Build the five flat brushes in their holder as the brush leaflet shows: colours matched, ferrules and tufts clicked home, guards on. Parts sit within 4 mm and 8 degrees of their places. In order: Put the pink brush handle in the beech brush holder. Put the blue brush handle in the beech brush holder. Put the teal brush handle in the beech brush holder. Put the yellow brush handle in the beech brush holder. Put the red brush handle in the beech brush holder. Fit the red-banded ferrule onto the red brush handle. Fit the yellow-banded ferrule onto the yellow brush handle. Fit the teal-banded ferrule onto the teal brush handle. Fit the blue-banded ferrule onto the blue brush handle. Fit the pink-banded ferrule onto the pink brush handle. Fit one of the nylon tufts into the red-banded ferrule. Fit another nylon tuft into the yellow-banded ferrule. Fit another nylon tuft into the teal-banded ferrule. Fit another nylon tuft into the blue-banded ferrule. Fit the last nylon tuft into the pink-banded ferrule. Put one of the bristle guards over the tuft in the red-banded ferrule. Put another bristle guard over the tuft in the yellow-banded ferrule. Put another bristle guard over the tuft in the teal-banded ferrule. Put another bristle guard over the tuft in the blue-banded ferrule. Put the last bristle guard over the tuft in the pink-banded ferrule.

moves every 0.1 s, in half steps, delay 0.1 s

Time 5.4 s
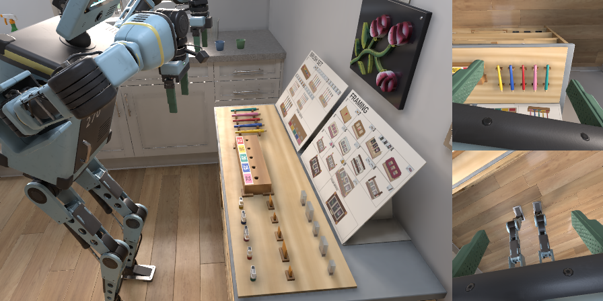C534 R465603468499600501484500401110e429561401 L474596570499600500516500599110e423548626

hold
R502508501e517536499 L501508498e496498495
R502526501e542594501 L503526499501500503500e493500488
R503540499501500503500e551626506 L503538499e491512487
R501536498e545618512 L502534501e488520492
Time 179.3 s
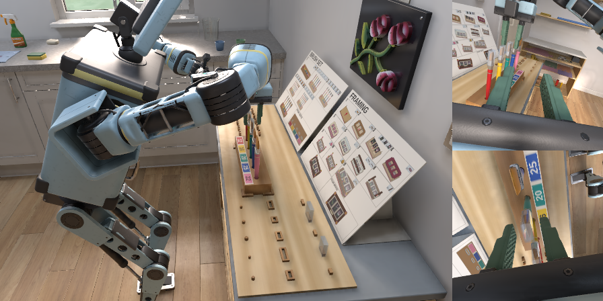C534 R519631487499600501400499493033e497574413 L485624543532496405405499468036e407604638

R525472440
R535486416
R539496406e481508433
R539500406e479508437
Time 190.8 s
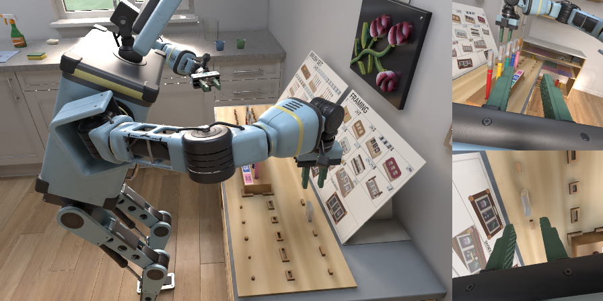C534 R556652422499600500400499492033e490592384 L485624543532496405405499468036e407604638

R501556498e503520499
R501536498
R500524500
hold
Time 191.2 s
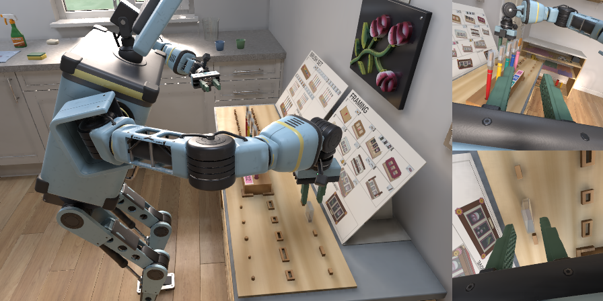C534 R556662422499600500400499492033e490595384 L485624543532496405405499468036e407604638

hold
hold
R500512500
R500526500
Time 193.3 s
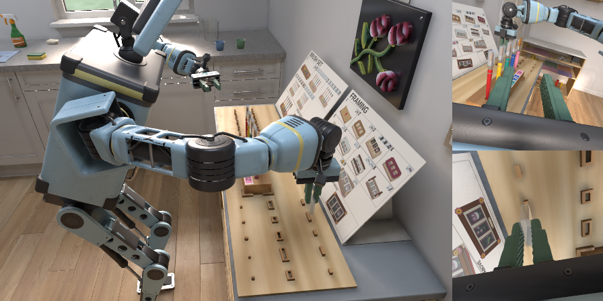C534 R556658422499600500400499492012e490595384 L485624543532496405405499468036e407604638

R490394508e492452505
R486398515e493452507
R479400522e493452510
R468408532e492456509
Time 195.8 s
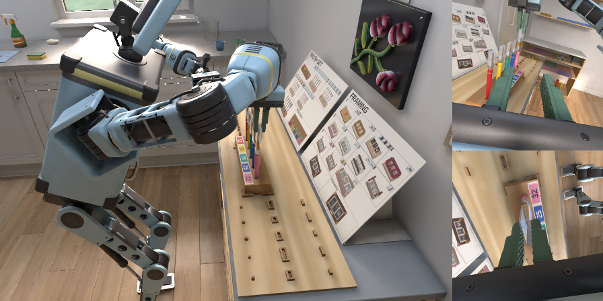C534 R522624459492600496401492492012e489573393 L485624543532496405405499468036e407604638

R501516503
R502508501498500503500
R503504499
R502504501495500504500
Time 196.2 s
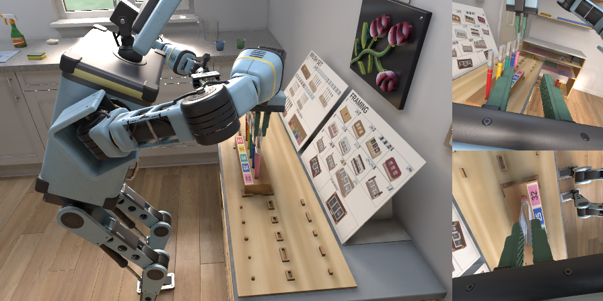C534 R522627459489599495401489492012e491574395 L485624543532496405405499468036e407604638

R501506503491502506500
R501506503
R498506499501500498500
R496506495509498489500
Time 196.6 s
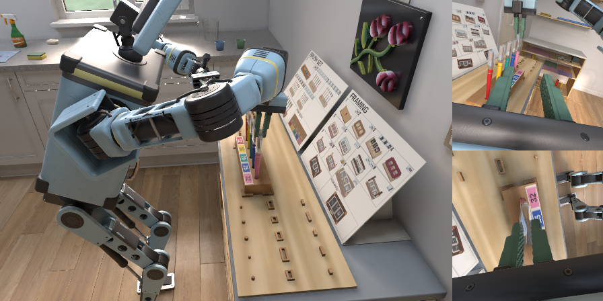C534 R522628459487599492401487493012e492575397 L485624543532496405405499468036e407604638

R493508493514498483500
R494510494513500484500
R498510496509500489500
R498508499e491498487
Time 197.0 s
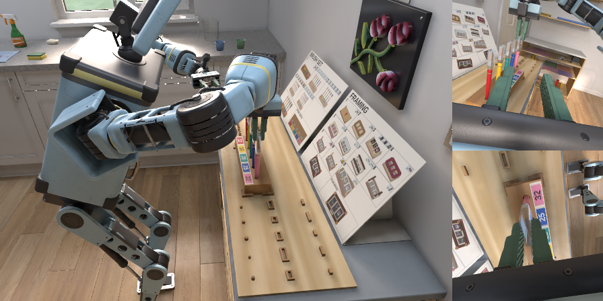C534 R521630458498600500400498492012e488576389 L485624543532496405405499468036e407604638

R498504499501500498500
hold
hold
hold
R502502501500500500521
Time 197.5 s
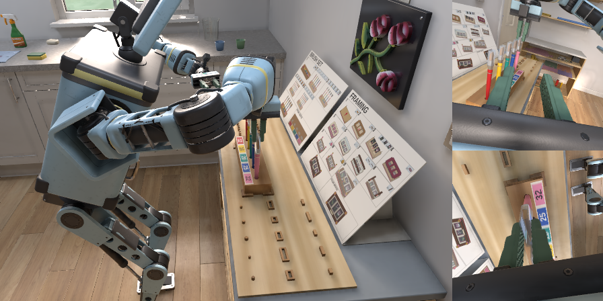C534 R521630458499600501400499492012e488576389 L485624543532496405405499468036e407604638

hold
R500500500
hold
R500486500
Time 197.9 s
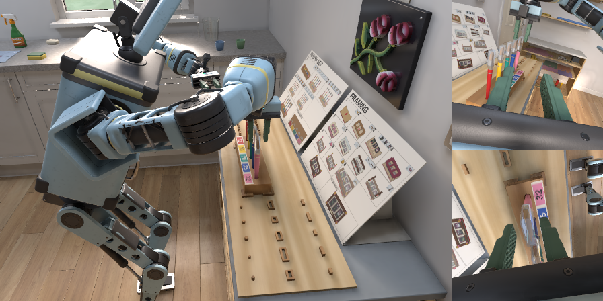C534 R521630458499600501400499492033e488576389 L485624543532496405405499468036e407604638

R500464500
R496446488
R489438462
R480446435
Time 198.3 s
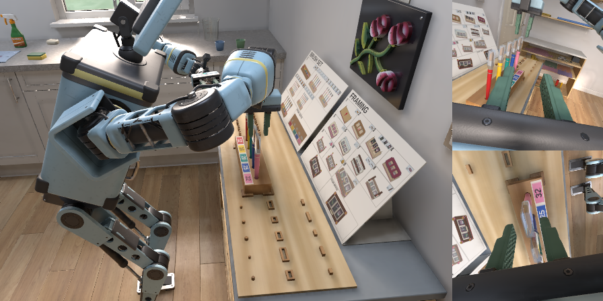C534 R521622456499600501400499492033e485572386 L485624543532496405405499468036e407604638

R474468414e450500434
R475484410
R477490421
R482492439
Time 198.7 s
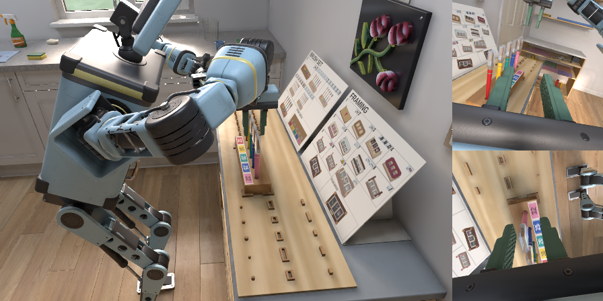C534 R515615438499600501400499492033e474574372 L485624543532496405405499468036e407604638

R488494459
R494498477
hold
hold
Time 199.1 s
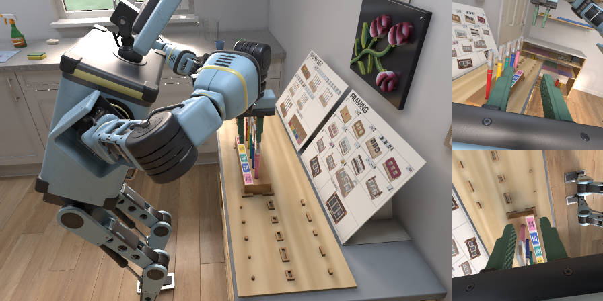C534 R513614430499600501400499492033e470576368 L485624543532496405405499468036e407604638

hold
R500500500
hold
hold
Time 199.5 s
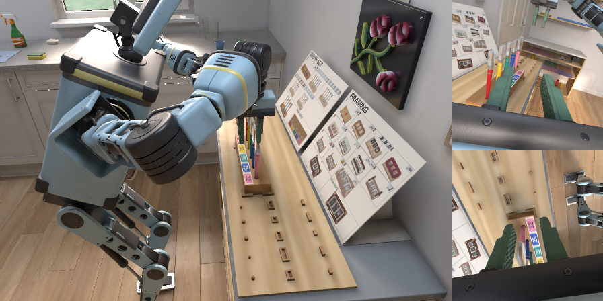C534 R513614430499600501400499492033e470576368 L485624543532496405405499468036e407604638

hold
hold
hold
hold
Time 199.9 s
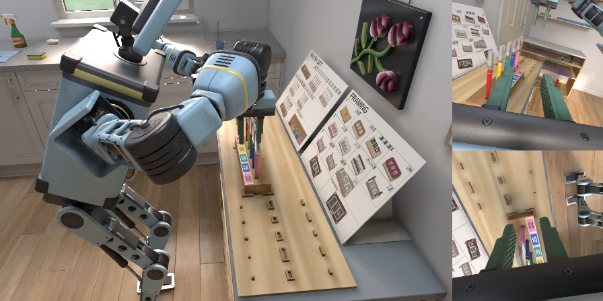C534 R513614430499600501400499492033e470576368 L485624543532496405405499468036e407604638

hold
hold
hold
hold
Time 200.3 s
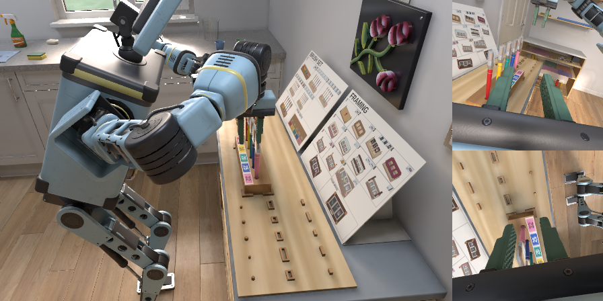C534 R513614430499600501400499492033e470576368 L485624543532496405405499468036e407604638

done
